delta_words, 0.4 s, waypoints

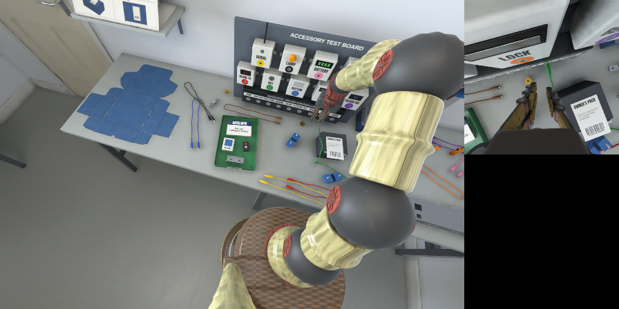R 411 788 569, 9 98 17, 87 1 -49, 22. Base. Camera 911, 0 90 43, 100 0 0

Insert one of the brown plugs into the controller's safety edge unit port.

R left 71 up 6 away 23 tipnear 1 cw 29 B500500500
